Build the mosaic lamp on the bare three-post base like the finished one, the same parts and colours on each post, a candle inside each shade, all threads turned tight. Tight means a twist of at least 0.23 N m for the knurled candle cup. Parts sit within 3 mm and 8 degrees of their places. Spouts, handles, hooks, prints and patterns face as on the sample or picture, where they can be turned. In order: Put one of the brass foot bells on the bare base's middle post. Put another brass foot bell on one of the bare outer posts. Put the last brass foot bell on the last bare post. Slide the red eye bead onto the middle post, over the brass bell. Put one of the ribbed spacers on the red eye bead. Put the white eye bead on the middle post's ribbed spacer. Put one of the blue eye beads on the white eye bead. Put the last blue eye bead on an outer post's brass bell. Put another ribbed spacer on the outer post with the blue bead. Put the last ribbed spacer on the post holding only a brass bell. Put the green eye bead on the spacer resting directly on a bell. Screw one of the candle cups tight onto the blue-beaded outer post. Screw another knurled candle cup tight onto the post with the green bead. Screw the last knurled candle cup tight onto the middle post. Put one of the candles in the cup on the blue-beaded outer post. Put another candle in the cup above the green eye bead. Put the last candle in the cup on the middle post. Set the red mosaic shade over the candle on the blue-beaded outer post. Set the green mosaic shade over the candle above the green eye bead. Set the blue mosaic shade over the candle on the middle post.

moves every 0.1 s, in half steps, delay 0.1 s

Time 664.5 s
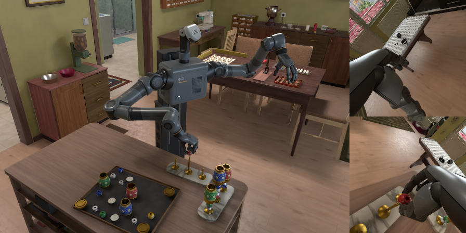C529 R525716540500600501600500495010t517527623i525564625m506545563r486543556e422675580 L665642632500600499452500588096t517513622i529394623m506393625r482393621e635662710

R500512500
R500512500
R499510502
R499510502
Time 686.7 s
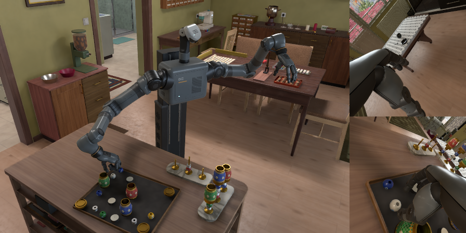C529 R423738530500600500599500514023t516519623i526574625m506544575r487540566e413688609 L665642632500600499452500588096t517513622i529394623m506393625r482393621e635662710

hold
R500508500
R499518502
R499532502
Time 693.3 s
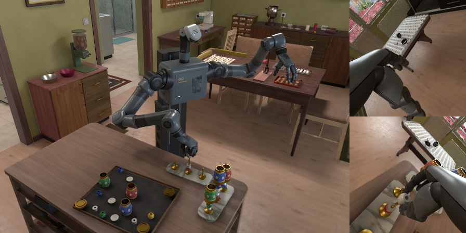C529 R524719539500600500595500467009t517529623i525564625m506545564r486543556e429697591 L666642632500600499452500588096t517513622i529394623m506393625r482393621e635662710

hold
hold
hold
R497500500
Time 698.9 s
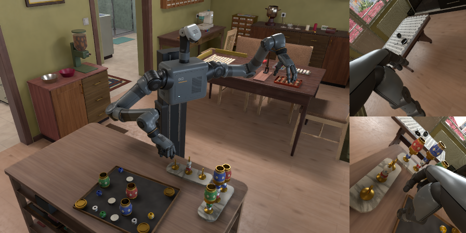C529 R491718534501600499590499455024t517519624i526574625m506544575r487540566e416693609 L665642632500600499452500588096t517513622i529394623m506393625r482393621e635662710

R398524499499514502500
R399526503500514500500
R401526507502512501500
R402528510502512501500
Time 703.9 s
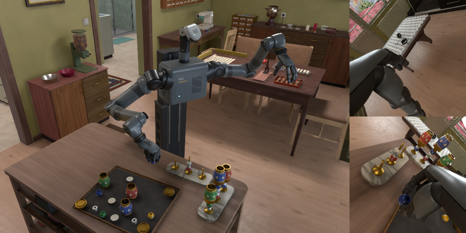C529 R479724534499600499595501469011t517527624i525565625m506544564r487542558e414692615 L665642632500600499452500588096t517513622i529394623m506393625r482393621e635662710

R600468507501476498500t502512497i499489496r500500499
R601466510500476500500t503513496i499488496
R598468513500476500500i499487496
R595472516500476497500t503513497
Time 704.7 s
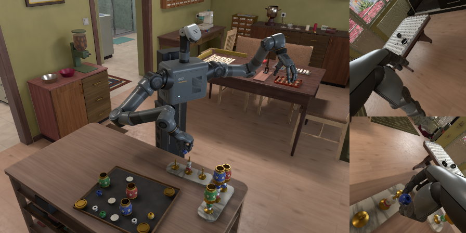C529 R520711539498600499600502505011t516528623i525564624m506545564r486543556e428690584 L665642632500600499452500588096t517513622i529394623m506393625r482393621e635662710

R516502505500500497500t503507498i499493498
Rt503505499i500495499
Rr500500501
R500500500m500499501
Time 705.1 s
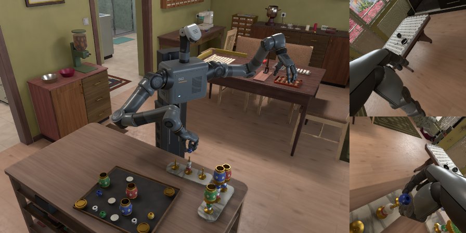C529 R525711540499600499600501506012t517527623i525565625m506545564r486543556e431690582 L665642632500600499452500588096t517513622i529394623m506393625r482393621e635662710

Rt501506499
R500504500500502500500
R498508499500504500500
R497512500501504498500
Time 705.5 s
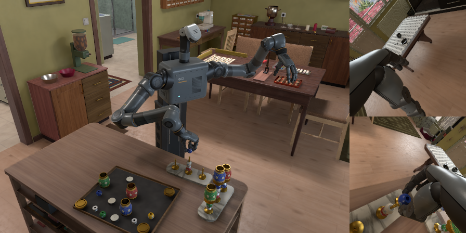C529 R525712540499600499600501505011t517527623i525565625m506544565r486543557e430691583 L666642632500600499452500588096t517513622i529394623m506393625r482393621e635662710

R499512502501504498500
R500510500500504500500
R500510500
R500512500
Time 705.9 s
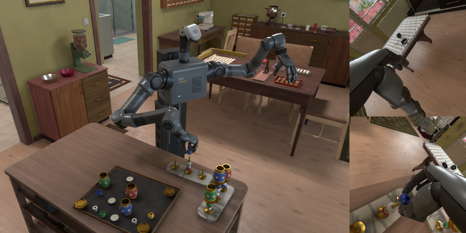C529 R525714540500600500600500502011t517527623i525565625m506544565r486543557e430692584 L665642632500600499452500588096t517513622i529394623m506393625r482393621e635662710

R500512500
R500510500
R500510500e503510505
R500512500
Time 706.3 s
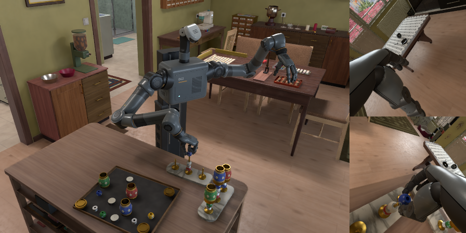C529 R525717540500600500600500502011t517527623i525565625m506544565r486543557e430693585 L665642632500600499452500588096t517513622i529394623m506393625r482393621e635662710

R500510500
R500510500
R499510502
Ri500493498
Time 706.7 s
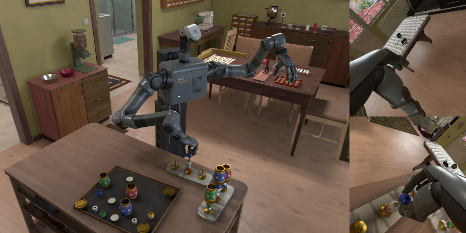C529 R525719540500600500600500502011t517527623i525565625m506544565r486543557e430694586 L666642632500600499452500588096t517513622i529394623m506393625r482393621e635662710

Rt501507499
R500500500
Ri499493498m500501499
R500502500i499492498r500500499
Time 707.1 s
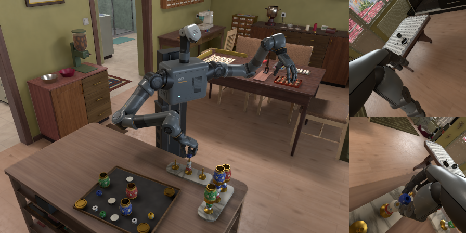C529 R525720540500600500600500502011t517527624i525565625m506544565r486543557e430694586 L666642632500600499452500588096t517513622i529394623m506393625r482393621e635662710

R500506500t502508498
R500512500
R500522500
R499526502
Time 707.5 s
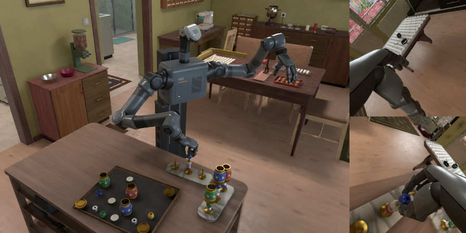C529 R525721540500600500600500502011t517527623i525565625m506545564r486543556e430694586 L666642632500600499452500588096t517513622i529394623m506393625r482393621e635662710

R499522502
R500514500
Rt502508498i499490497
Rt502509498
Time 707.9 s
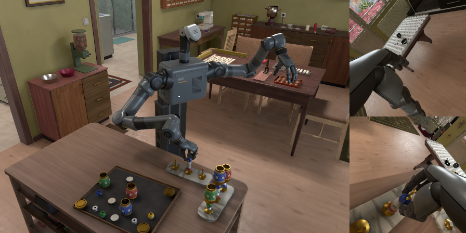C529 R525726540500600500600500502011t516528623i525565625m506545564r486543556e430695588 L666642632500600499452500588096t517513622i529394623m506393625r482393621e635662710

hold
hold
R499500502t501506499i499494498
R499502502t500501500i500498500
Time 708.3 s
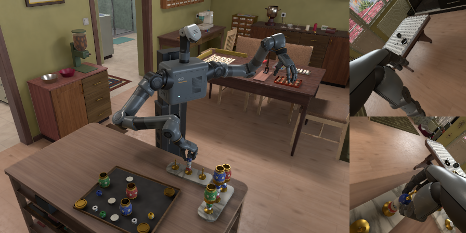C529 R525726540500600500600500502011t516528623i525565625m506545564r486543556e430695588 L666642632500600499452500588096t517513622i529394623m506393625r482393621e635662710

Rt500499500i500501500
Rt500498500i500501500
Rt501498500i500502500
Rt501497500i500502500
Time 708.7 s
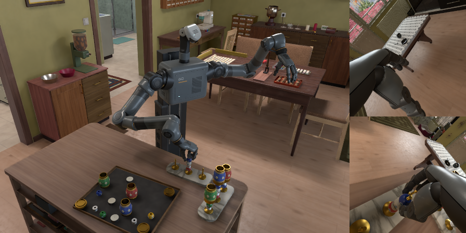C529 R525726540500600500600500502014t516526623i525566625m506545564r486543556e430695588 L666642632500600499452500588096t517513622i529394623m506393625r482393621e635662710

Rt501495500i501506500m500499503r500499502
Ri500505500m500499507r500498506
Rm500498507r500498508
Rt500502500i500499500m500500508r500499508
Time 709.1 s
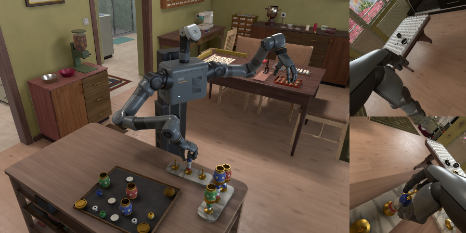C529 R525726540500600500600500502020t517521623i526572625m506544568r487541560e430695588 L665642632500600499452500588096t517513622i529394623m506393625r482393621e635662710

R501500498t500506500i499494500
R503498497
R503498497t500505500i499494500
R501500498t500504500i499494500
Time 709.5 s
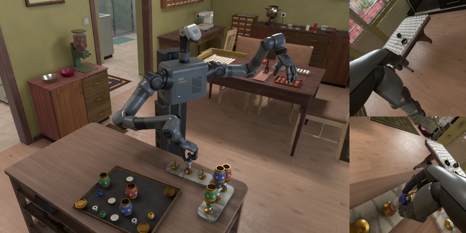C529 R525726540500600500600500502013t517526623i525567625m506544575r487540566e430695588 L665642632500600499452500588096t517513622i529394623m506393625r482393621e635662710

Rt500499500i499494500
Rt501503499i500496498
R498502499t501508498i499492497m500500498r500500498
Rt502514496i499489495m500500497r500500497
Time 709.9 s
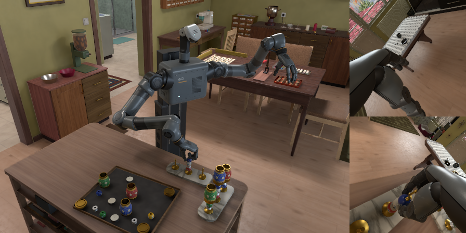C529 R525726540500600500600500502012t517526624i525564625m506544575r487540566e431695587 L666642632500600499452500588096t517513622i529394623m506393625r482393621e635662710

Ri499488496
Rt502513497i499488496m500500497r500500497
Rm500500497r500500497
Rm500500497
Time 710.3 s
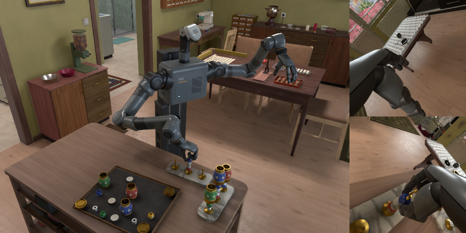C529 R525726539500600500600500502010t516528623i525563625m506544570r487541562e431695588 L665642632500600499452500588096t517513622i529394623m506393625r482393621e635662710

Rm500500497r500500497
R500498500500502500500
R500498500500506500500m500500497r500501497
R500498500500512500500
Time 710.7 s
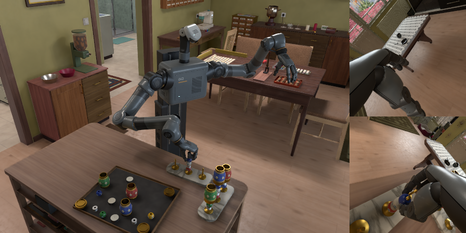C529 R525726539500600500600500501010t516528623i525563625m506544567r487541559e430695588 L666642632500600499452500588096t517513622i529394623m506393625r482393621e635662710

R500498500500518500500m500500497r500501498
R500498500500522500500
R500500500500524500500
R500500500500520500500m500501499r500501499
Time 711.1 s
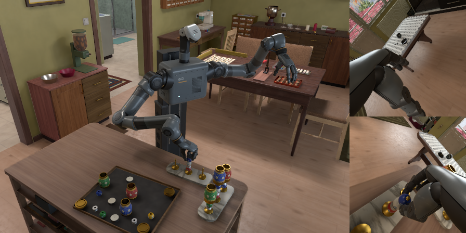C529 R525726539500600500599500484010t516528623i525563625m506544564r487542557e429697591 L665642632500600499452500588096t517513622i529394623m506393625r482393621e635662710

R500500500500512500500
R500500500500506500500
hold
hold
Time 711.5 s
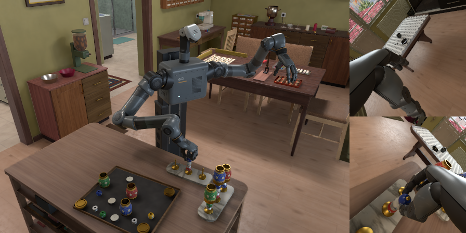C529 R525726539500600500598500478010t516528623i525563625m506545564r486543556e429697592 L665642632500600499452500588096t517513622i529394623m506393625r482393621e635662710

R500502500t502509498i499491497
Rt501503500i500497500
Rt500499500i500501500
Rt500499500i500501500
Rt500498500i500502500
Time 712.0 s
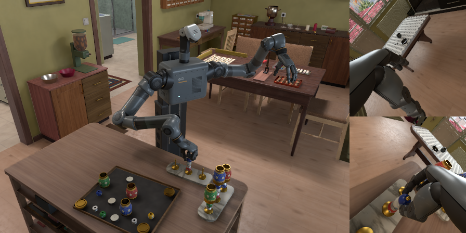C529 R525726539500600500598500478012t515527623i525564625m506545563r486543556e429697592 L665642632500600499452500588096t517513622i529394623m506393625r482393621e635662710

Rt500498500i500502500
Rt501495500i501506500m500499502r500499502
Rm500499506r500499505
Rm500498507r500499505
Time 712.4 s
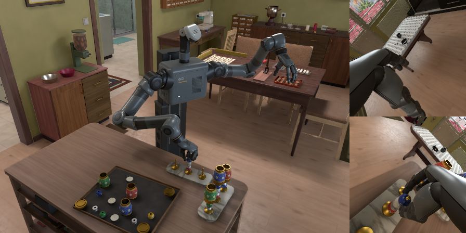C529 R525726539500600500598500479016t516524623i525568625m506545564r486542557e429697592 L665642632500600499452500588096t517513622i529394623m506393625r482393621e635662710

R500498500i500502500m500499507r500499505
R500486500t500497500i500503500m500500505r500499505
R497470497m500501504r500499505
R485454490
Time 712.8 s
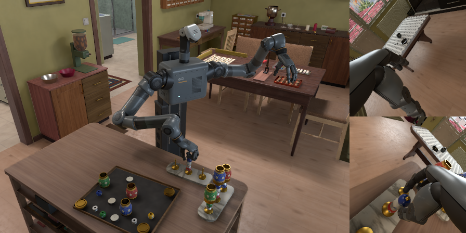C529 R525724539500600500598500479022t516520623i526573625m506543573r487541564e429697591 L665642632500600499452500588096t517513622i529394623m506393625r482393621e635662710

R468448476500502500500t501499500
R442466458500510500500
R420488443500518500500
R410502440500520500500e476494527
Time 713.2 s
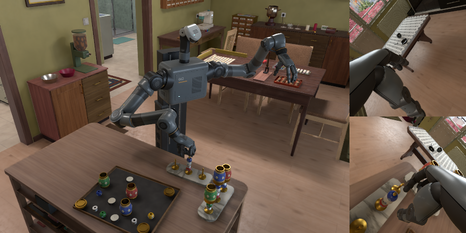C529 R515716533500600499596500474024t517518623i526574625m506544575r487540567e425693592 L666642632499600499452500588096t517513622i529394623m506393625r482393621e635662710

R406506439500520500500e480496528
R406510444502520501500
R404512447500522500500
R403514452499522502500
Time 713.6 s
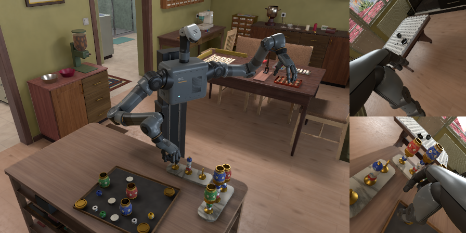C529 R497717521500600500592500461024t517518623i526574625m506544575r487540567e421692596 L665642632500600499452500588096t517513622i529394623m506393625r482393621e635662710

R400514455499520502500
R398514458499520502500
R398516461500522500500
R397518465502522501500
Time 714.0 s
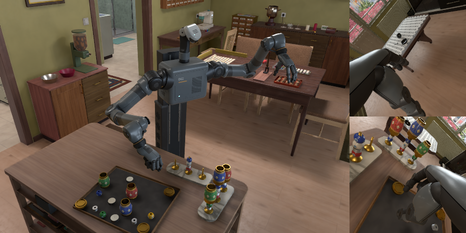C529 R475720511500600499585500447024t517518623i526574625m506544575r487540567e418691601 L665642632500600499452500588096t517513622i529394623m506393625r482393621e635662710

R396518470500520503500
R396518472499520502500
R394520475500520500500
R394522481500520500500
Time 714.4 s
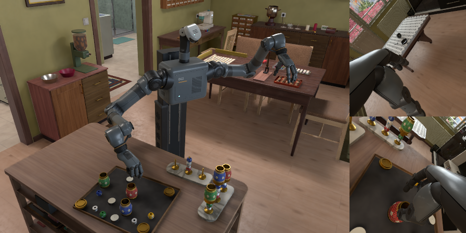C529 R453724504500600500575500434024t517518623i526574625m506544575r487540567e416690604 L665642632500600499452500588096t517513622i529394623m506393625r482393621e635662710

R395524484499522502500
R395526487499522502500
R395530490500520503500
R405532493500518503500
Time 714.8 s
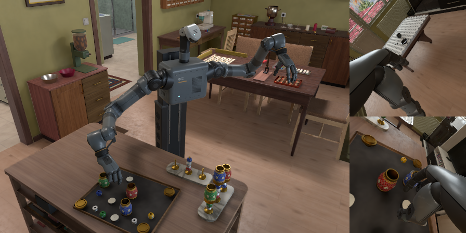C529 R429729500501600500564499423024t517518623i526574625m506544575r487540567e415689606 L665642632500600499452500588096t517513622i529394623m506393625r482393621e635662710

R420534497500516500500
R444530499500510500500
R470526499499504502500
R489516501
